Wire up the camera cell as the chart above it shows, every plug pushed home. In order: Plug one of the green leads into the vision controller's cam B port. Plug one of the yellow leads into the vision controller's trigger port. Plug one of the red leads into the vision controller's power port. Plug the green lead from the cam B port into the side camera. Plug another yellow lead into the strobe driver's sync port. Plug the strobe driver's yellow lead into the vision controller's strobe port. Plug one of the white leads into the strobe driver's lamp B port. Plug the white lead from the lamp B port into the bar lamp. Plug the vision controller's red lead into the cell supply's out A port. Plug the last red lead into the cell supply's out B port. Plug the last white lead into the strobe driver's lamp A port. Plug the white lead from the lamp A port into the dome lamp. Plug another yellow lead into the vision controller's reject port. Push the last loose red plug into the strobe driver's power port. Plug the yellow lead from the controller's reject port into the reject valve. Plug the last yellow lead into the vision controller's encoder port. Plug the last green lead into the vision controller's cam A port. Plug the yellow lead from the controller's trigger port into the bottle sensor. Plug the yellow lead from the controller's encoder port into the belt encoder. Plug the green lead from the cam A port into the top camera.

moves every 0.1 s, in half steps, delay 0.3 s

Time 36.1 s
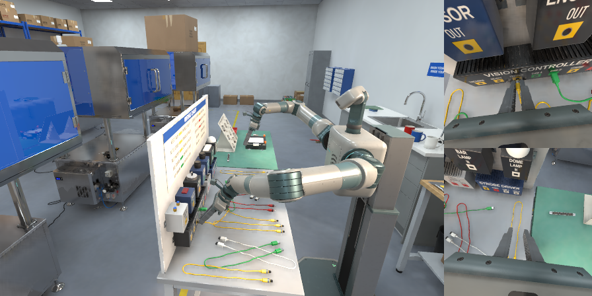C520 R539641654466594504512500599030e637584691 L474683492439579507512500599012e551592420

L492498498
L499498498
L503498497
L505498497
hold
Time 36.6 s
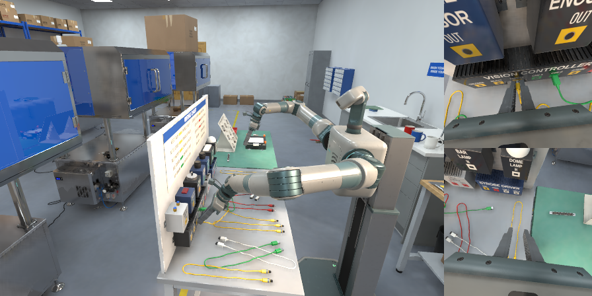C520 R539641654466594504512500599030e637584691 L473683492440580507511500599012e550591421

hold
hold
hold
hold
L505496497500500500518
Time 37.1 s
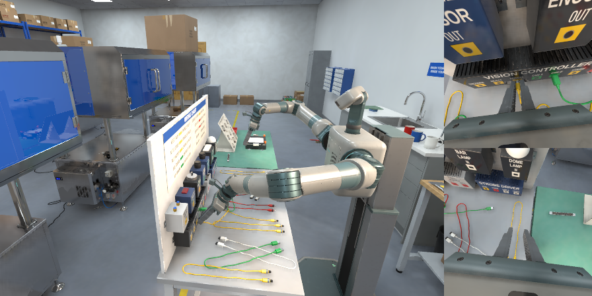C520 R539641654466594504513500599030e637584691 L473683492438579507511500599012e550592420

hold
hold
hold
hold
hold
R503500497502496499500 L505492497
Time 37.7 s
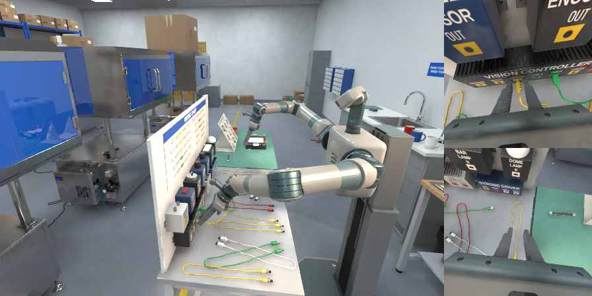C520 R539641654466594504512500599030e637584691 L473683492438579507511500599030e551592420

R507502498503488497500 L513480498
R511510497507474492500 L530462498498504499500
R518518495511456484500e483492495 L548446500495508496500
R524528495515438477500e475490493 L560448507486520492500
R531534494517424472500e469488491 L566466517473534486500
R533540495517416470500e467492490 L569488529463552479500e493460529
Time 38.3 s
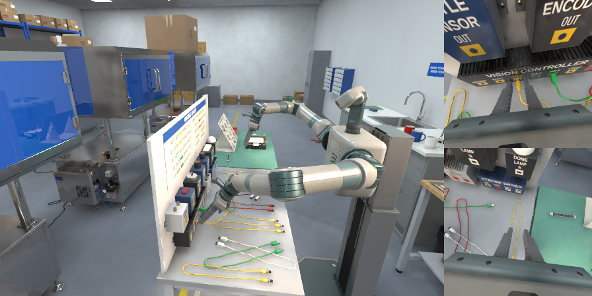C520 R540643653468595503504498600030e637584691 L476680492439579507512501599030e551591419

R535542494513412470500e465496490 L574500539454566472500e487464544
R535542494509408469500e465500490 L581508543453576469500e482466553
R537540494505408470500e465502490 L586508546454582466500e482460561
R539542495501406469500e465502490 L590510547456586464500e481464563
R539542495498406470500 L591508546461590463500e482472561
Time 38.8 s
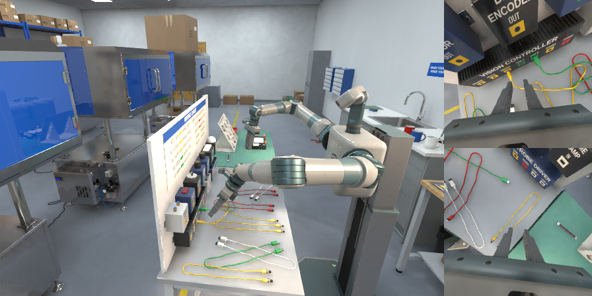C520 R546650653486599501451492587030e632582690 L489675497451587506542518589030e552581421

R539542495494406471500 L591510546467592463500e483482558
R539540495490406472500 L589508545471594462500e482494555
R539540495487408473500 L591510546478594460500
R538538497483408472500 L591508544483594459500
R538540497479408473500 L591508544487594459500
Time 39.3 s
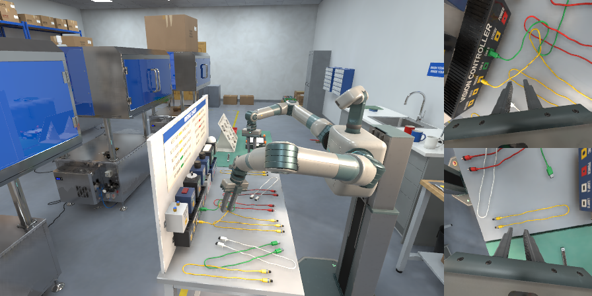C520 R552658652504600499411504546030e626583688 L504677505473596502585523548030e549574432

R536538498474410474500 L591508544493596460500
R538538499471410473500e462520489 L591508544498596458500
R538538499468412474500e458518486 L592508542502596457500
R538538499464412475500 L590508541509594457500
R538540499461414476500 L590508541513594456500
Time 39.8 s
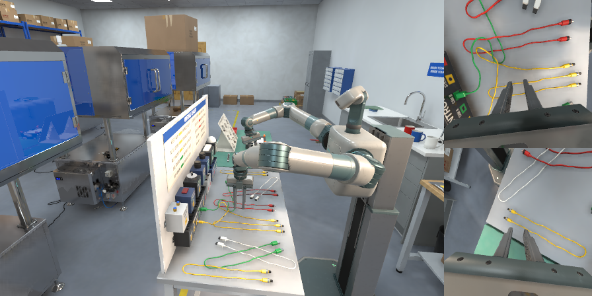C520 R560668652527596496406525476030e620587687 L524679516502600498597497477030e545577441

R537538501457416477500 L588506541519592456500e481562544
R537538501453418476500 L588506541524592455500
R535538500452422478500 L588506541528588454500
R532536499452428478500 L589506539533586453500
R527530500458440481500e465524484 L585506537536582454500
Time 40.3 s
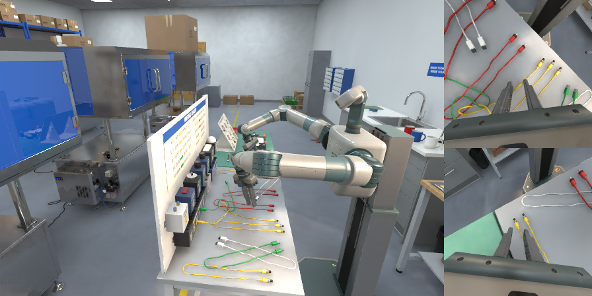C520 R566675652544590494438526426030e614592685 L540681523527596494564477427030e541587449

R521520500469456487500e474520488 L580504534538576455500
R515512500479472492500e480510490 L568504530534564462500
R509504498488484497500e491508495 L552502522527548471500
L535502515520530481500
hold
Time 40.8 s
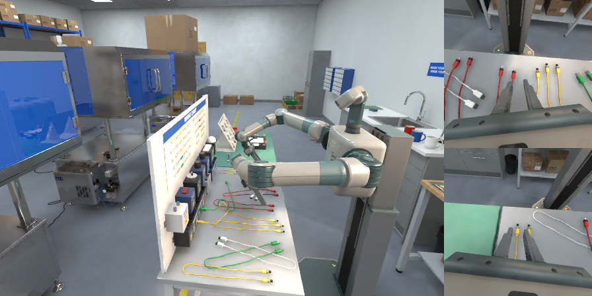C520 R572682653560579493483503401030e608598682 L558683532554584490500488401030e538602457

L508498500506506495500
hold
hold
hold
L507510498
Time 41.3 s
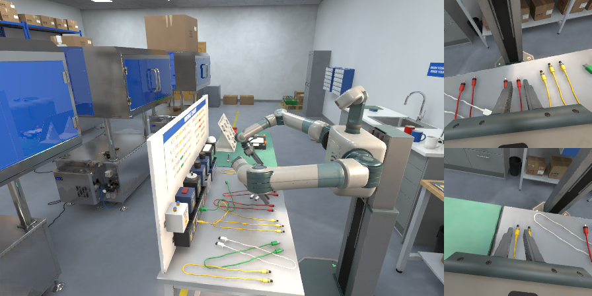C520 R573683653561579493488500401030e607598682 L563683535561579489482500402030e538610461

L514524496
L525546493500502500500
L531560493499502502500e502536507
L527560493e502532507
L518550495
L509530497
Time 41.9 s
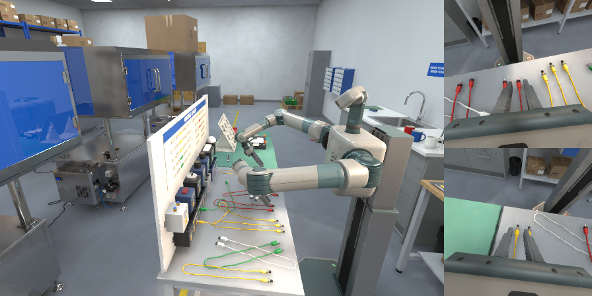C520 R573683653561579493488500401030e607598682 L565688534561578489482500402030e538612461

hold
hold
hold
hold
L501500498500500500470
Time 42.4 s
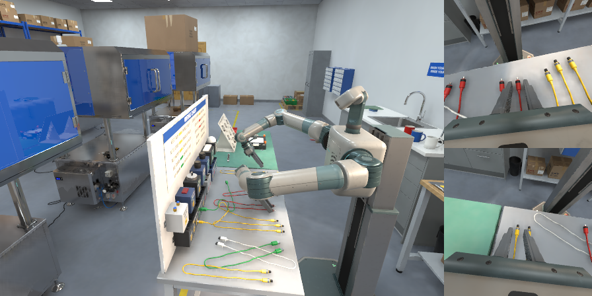C520 R573683653561579493488500401030e607598682 L568695534560579488481500402030e539617461

hold
hold
hold
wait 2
L502484499
L501464498
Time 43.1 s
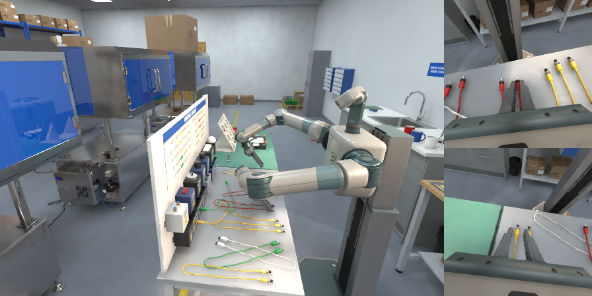C520 R573683653561579493488500401030e607598682 L568696534561579488481500402012e539617461

L498432499497496503500
L494408498494490507500
L485408502488478513500e495422494
L476426503479464521500
L464448508470448531500
L453464509465434540500
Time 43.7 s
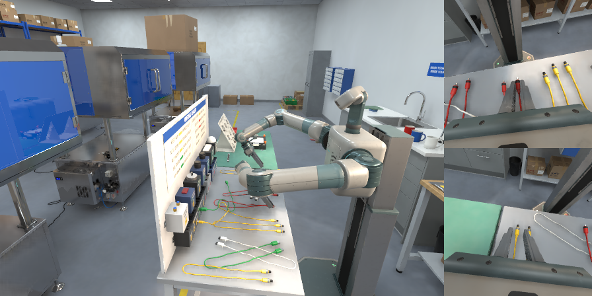C520 R573683653561579493488500401030e607598682 L567687534559580488483498401012e538611460

L445474509464422544500
L441476510467416547500e511406512
L439478509472412546500e514404515
L439478509476410547500e517408513
L439478509481408544500e519414514
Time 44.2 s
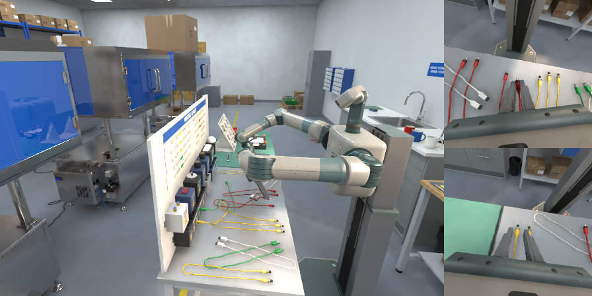C520 R573683653561579493488500401030e607598682 L560677536545589491521479404012e539594460

L437478509485408544500
L437478509491406543500
L437476509496406543500
L437476509500406542500
L437476509505404541500e527430522
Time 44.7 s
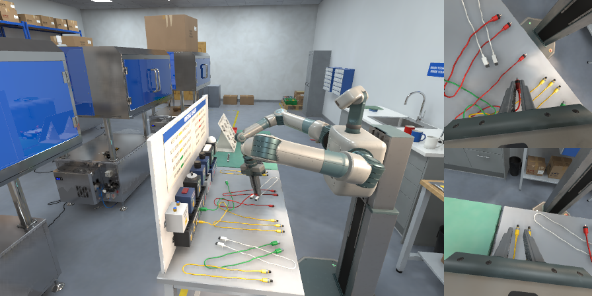C520 R573683653561579493488500401030e607598682 L547673538520598495578481440012e542575463

L438476507511404541500e528432525
L438476507515404540500e529436527
L436474504522406540500
L438474505526408539500
L438474505533408537500
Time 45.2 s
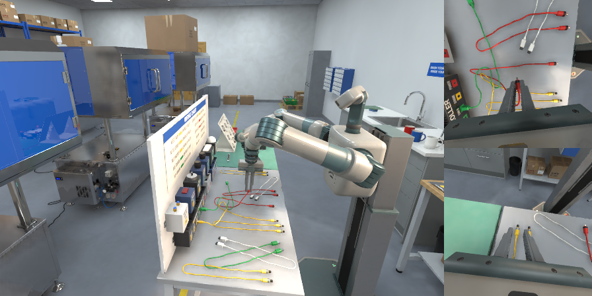C520 R573683653561579493488500401030e607598682 L534669540493600499600507502012e547561466

L438474505537410536500e506488508
L438474505542410535500e493510496
L438474505546412534500
L436482504549418533500
L434492504551424532500
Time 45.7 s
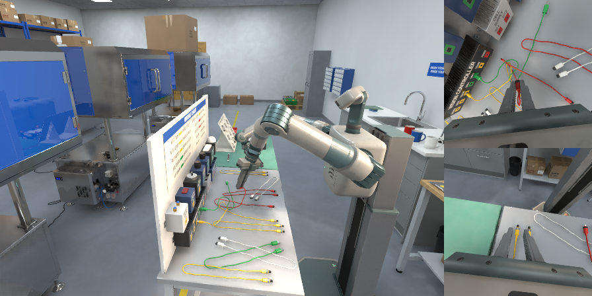C520 R573683653561579493488500401030e607598682 L521664542467594503574524563012e552551470

L432520503545438526500
L429548502536454521500e465578506
L422580502523472513500e461596512
L415596504e457622504
L413592506e462620501
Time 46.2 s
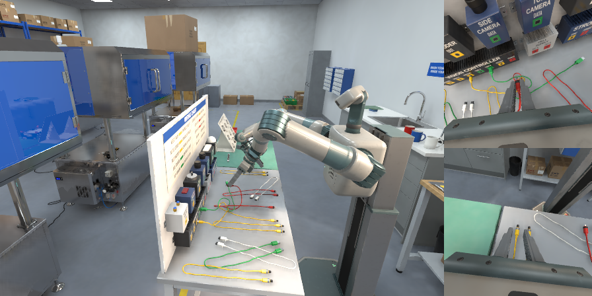C520 R573683653561579493488500401030e607598682 L508662543444583507525508597012e548558468

L415576504
L428554504
L443534502
L466518502
hold
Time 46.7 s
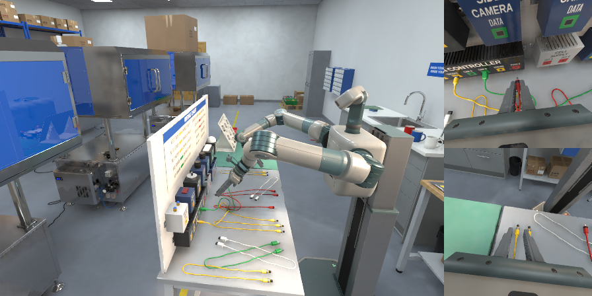C520 R573683653561579493488500401030e607598682 L493677544439579507512500599012e541578469

hold
hold
hold
L496498499
L490498499499498502500
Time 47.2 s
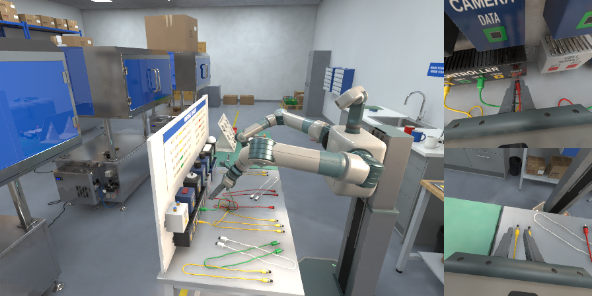C520 R573683653561579493488500401030e607598682 L484684545439579508512500599012e540584469

L488498499
L485498500
L485498500500500500500
L484498499
L482498499e499504510
L478498498e499506512
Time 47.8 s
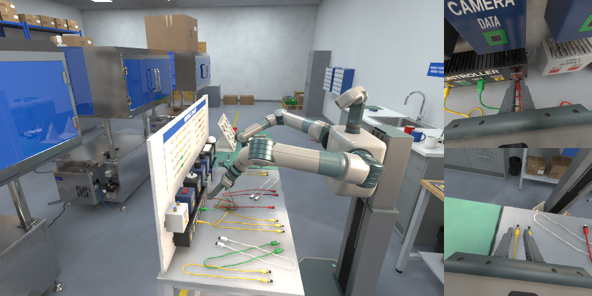C520 R573683653561579493488500401030e607598682 L482684545438578507512500599012e540584470

L477498500e500502515
L475498499e499506510
hold
hold
L490498497
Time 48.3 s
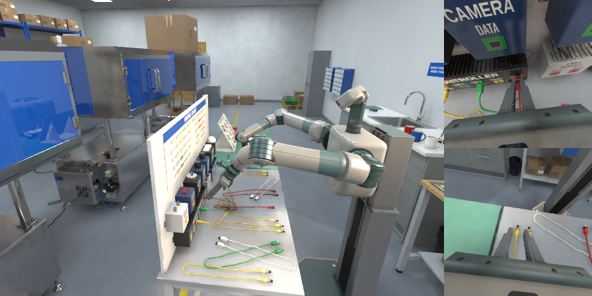C520 R573683653561579493488500401030e607598682 L480683545440580507512500599012e540584471

L497498497
L499498496
L504498495
hold
hold
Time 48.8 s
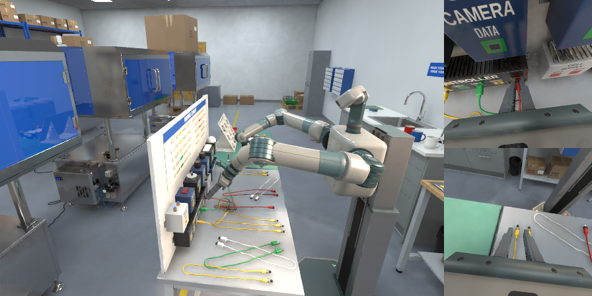C520 R573683653561579493488500401030e607598682 L479684546440579507512500599012e540584472

hold
L503498497500500500518
hold
hold
hold
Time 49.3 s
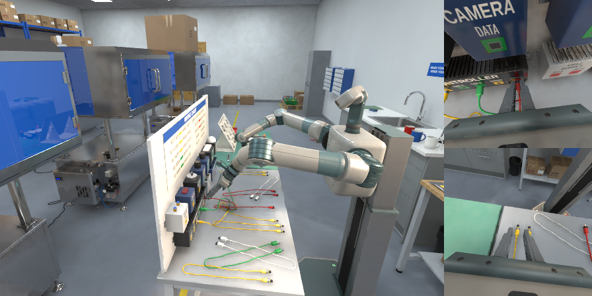C520 R573683653561579493488500401030e607598682 L479684546439579508512500599012e540584471

hold
hold
L503496497
L509486497
L518472497
L534454504498504499500
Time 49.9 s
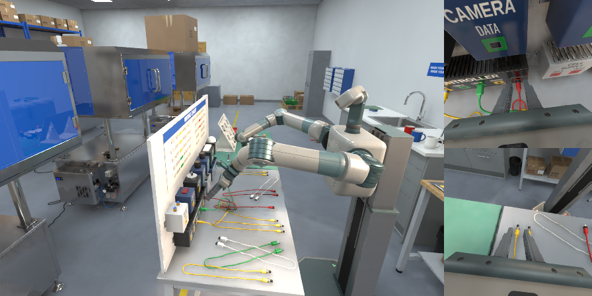C520 R573683653561579493488500401030e607598682 L479684545439579507512500599030e540584471

L548446514497510497500
L551458540494526492500e510460509
L549478569493542488500e507474525
L549502604492562483500e503494538
L551514632494578484500e499514548
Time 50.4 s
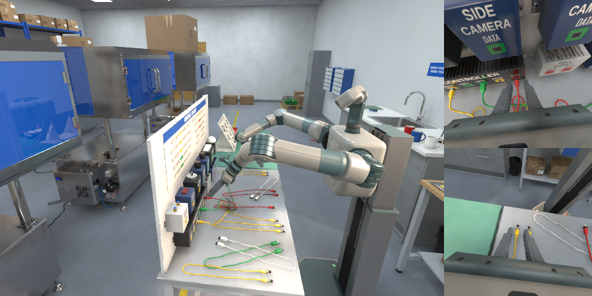C520 R573683653561579493488500401030e607598682 L485677547440579509515501599030e541580470

L555518647498590487500e495530551
L559518653501594490500
L558518650506592495500
L557516646511590499500
L554516637515584505500
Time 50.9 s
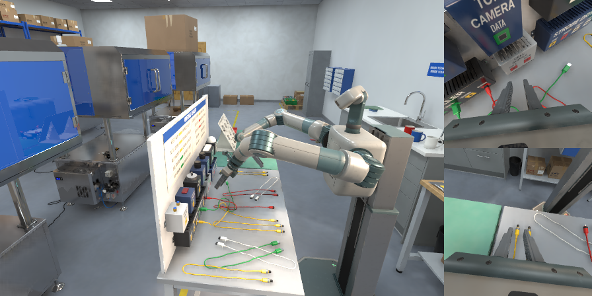C520 R573683653561579493488500401030e607598682 L494678570457586529559502581030e541578477

L551516632519580508500
L543514609518566509500
L533510580517550507500
L521504548513532506500
hold
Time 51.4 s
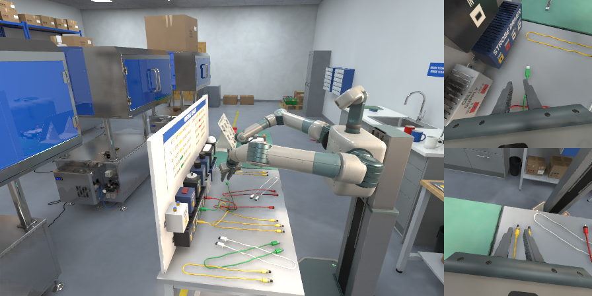C520 R573683653561579493488500401030e607598682 L505682598482583553594499534030e540592485

hold
L504498501
hold
hold
hold
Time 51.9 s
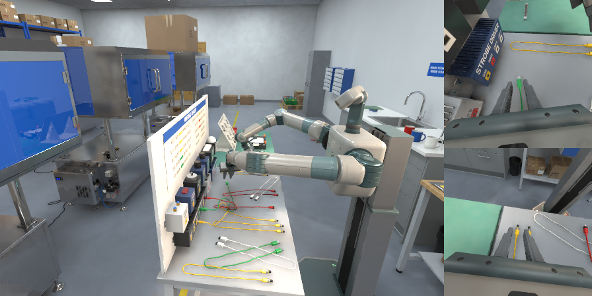C520 R573683653561579493488500401030e607598682 L508683606490579561599500517030e539603488

L501508502
L501522511
L500544521
L500560529500502500500
L501560523
L500548515
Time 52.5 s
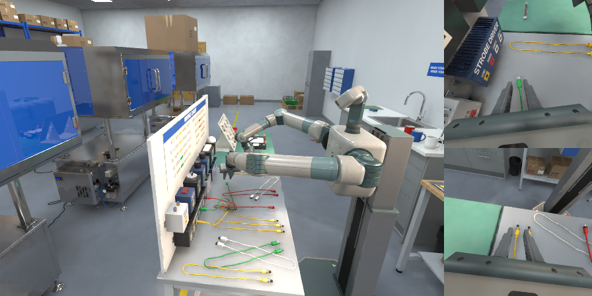C520 R573683653561579493488500401030e607598682 L508685608490579561599500517030e539605488

L503528505
hold
hold
hold
hold
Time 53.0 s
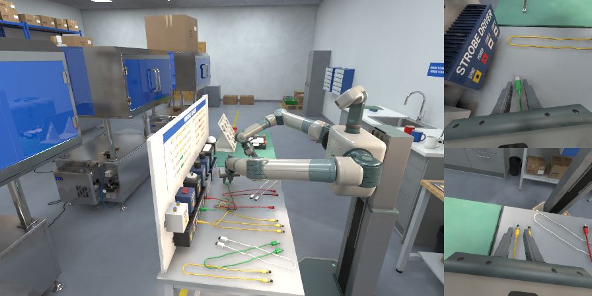C520 R573683653561579493488500401030e607598682 L508695612491579561599500516030e541614494

L501498498500500500470
hold
hold
hold
hold
hold
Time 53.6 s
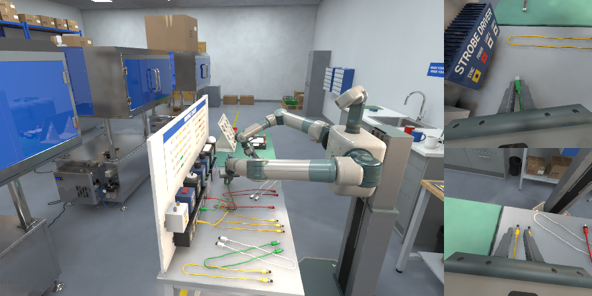C520 R573683653561579493488500401030e607598682 L508696612491579561599500516015e541614494

hold
hold
L505496497
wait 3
L501482498
L501460496
L502422494498496499500e496444499
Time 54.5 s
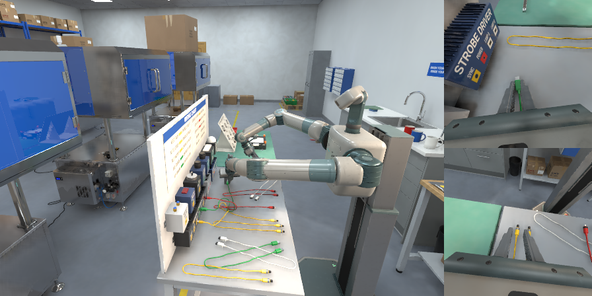C520 R573683653561579493488500401030e607598682 L508696612491579561599500516015e541614494

L502390486496490499500e497410491
L501362467491472495500e501364490
L499352446486452492500
L499348427484434491500
L498352414483422493500
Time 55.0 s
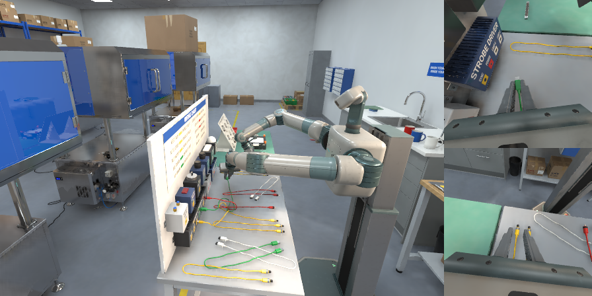C520 R573683653561579493488500401030e607598682 L508684611489579560598500519015e540606493

L498352408485414495500
L497352403488410499500
L498350401493408504500e579338509
L496350399498408508500e587350509
L496360399502412513500
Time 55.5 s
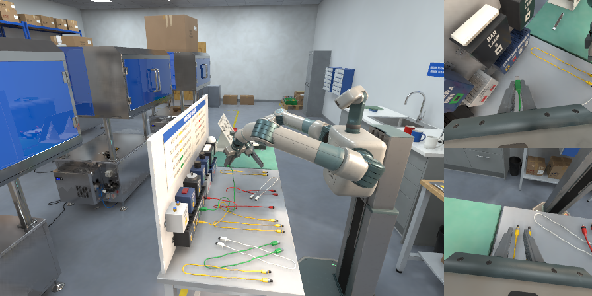C520 R573683653561579493488500401030e607598682 L507654596469585542579499562015e546570490

L494380394506420516500
L488430384506434516500
L480484371506448514500
L471540364505466510500
L467578365e462532424
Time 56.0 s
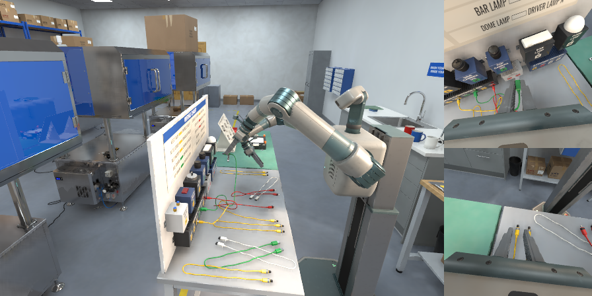C520 R573683653561579493488500401030e607598682 L506628577446582516531501595015e562540490

L464602373e431574402
L460608382e420596395
L446592407e423608407
L430568434e439600430
L429540465e457578462
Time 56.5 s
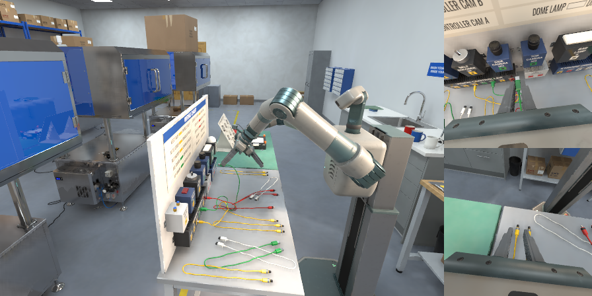C520 R573683653561579493488500401030e607598682 L499638551439579508512500599015e561538477

L436520483e473552486
L458506494
hold
hold
hold
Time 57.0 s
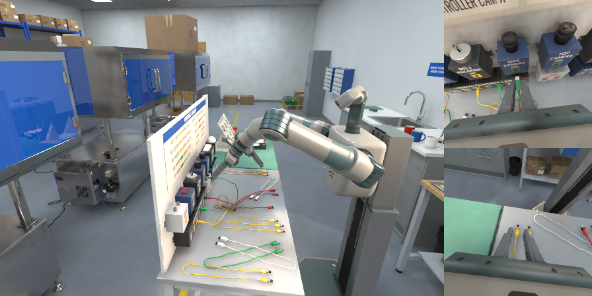C520 R573683653561579493488500401030e607598682 L486649541440579507512500599015e550555464

hold
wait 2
L496498499
L491498502
L487498502
L485500502
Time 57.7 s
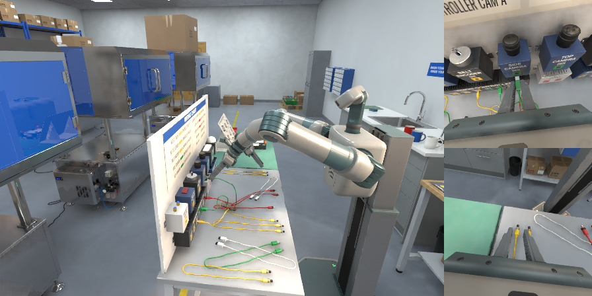C520 R573683653561579493488500401030e607598682 L484649541439579507512500599015e549556464

L485498500
L484498499
L479496500
L475496501
L473496500
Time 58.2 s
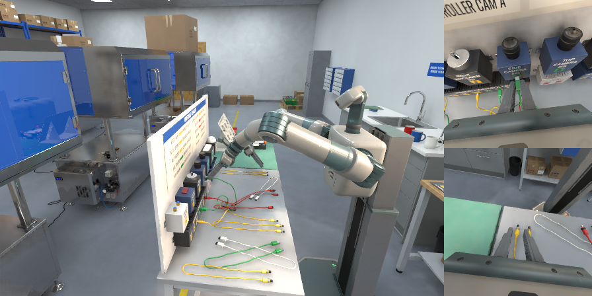C520 R573683653561579493488500401030e607598682 L482650542439579507512500599015e549558465

L477496501
hold
hold
L492498498
L499498498
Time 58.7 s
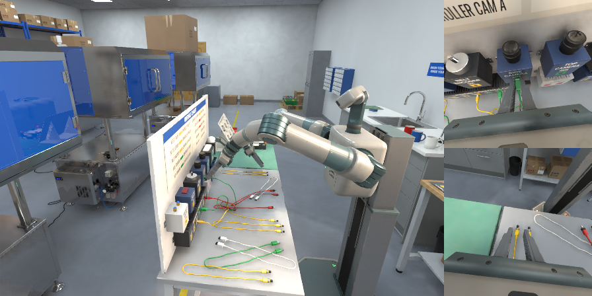C520 R573683653561579493488500401030e607598682 L479650542440580507512500599015e548559465

L503498497
L505496497
hold
hold
hold
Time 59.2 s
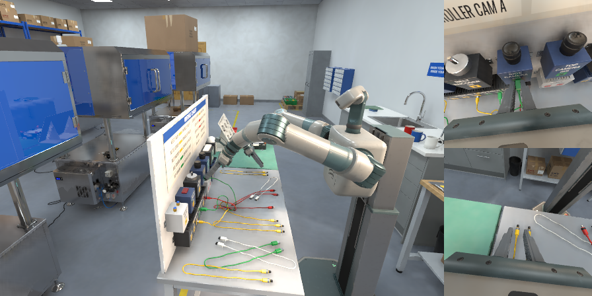C520 R573683653561579493488500401030e607598682 L479650542440579507512500599015e548559465

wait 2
R509508497 L505496497500500500515
R516522496
R526544495500502500500
R533560495
R528560496 L501500498
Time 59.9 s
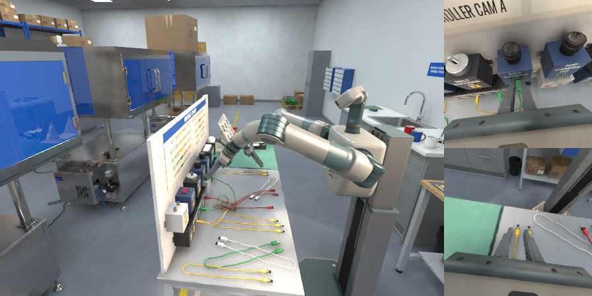C520 R573683653561579493488500401030e607598682 L479650542439579507512500599016e548559465

R520548497
R509528497
R505514497
hold
hold
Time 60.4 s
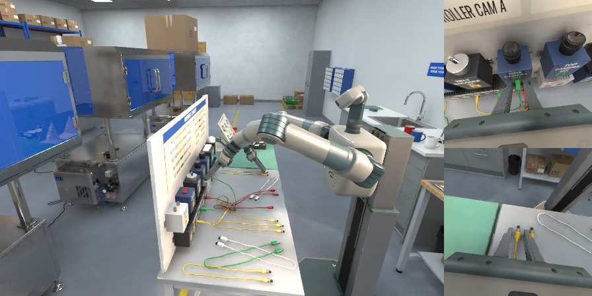C520 R578694652561579492487500401030e609603683 L479650542439579507512500599030e548559465

hold
hold
R502498499502500501470
hold
hold
hold
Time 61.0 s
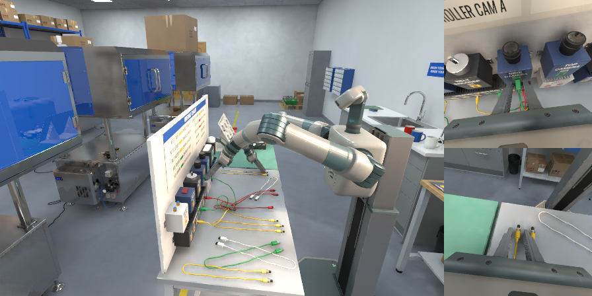C520 R578696652561579492487500401030e609604683 L479650542439579507512500599030e548559465

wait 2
R501480498 L511486497e505490504
R501462498 L522472496
R497430495503504503500e511470505 L542452493496504499500
R492408491507510504500e513458504 L561440491491512495500
R480414482516524509500e510456503 L577448493481528488500
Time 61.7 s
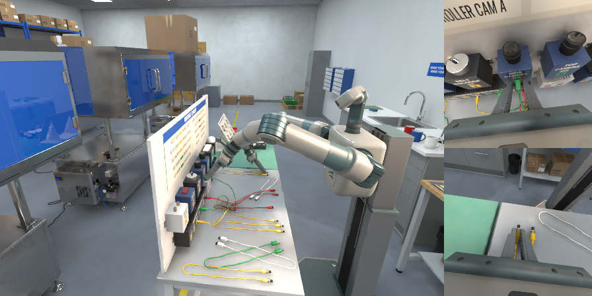C520 R578696652561579493487501401012e609604683 L479650542439579507512500599030e548559465

R468436474527538514500e502464499 L587470494473544479500
R450462464537554521500e493468494 L597488497464560473500
R435482458544568528500e486470490 L605502498459572469500
R427492451547580533500 L609508497460582467500
R425496451544586534500 L614512496463586464500
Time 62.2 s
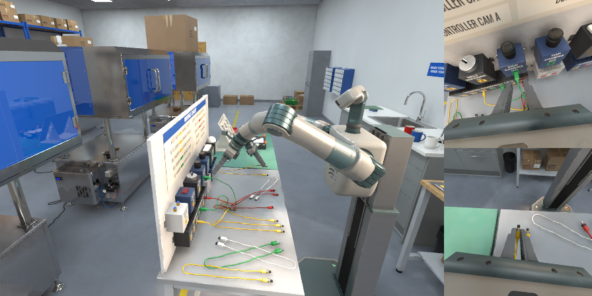C520 R576682651558581492480505402012e612597684 L489641541443582507521506598030e553549462

R423498450539590537500 L614518496469590464500
R421498450535592537500 L611524497473592463500
R421498450530594538500e481476486 L605530498479594465500
R420496452526596539500 L603536497484596464500
R420496452520596539500 L599540496490596464500
